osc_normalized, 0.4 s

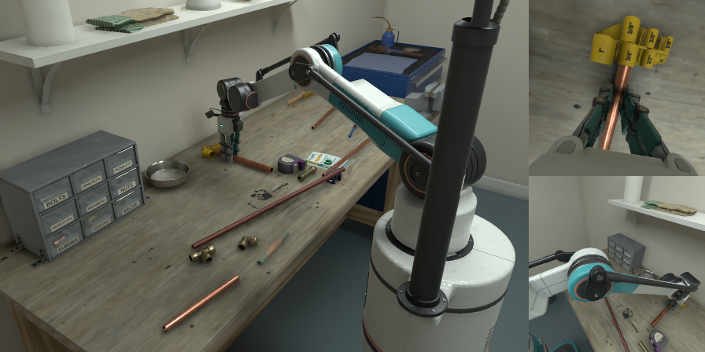R 839 -311 26, 7 0 -100, -4 -100 0, 21. Camera -138 884 786, 50 -72 -49, -83 -56 -1

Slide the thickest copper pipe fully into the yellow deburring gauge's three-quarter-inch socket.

[0.078, -0.003, 0.000, 0.000, 0.000, 0.000, 0.99]
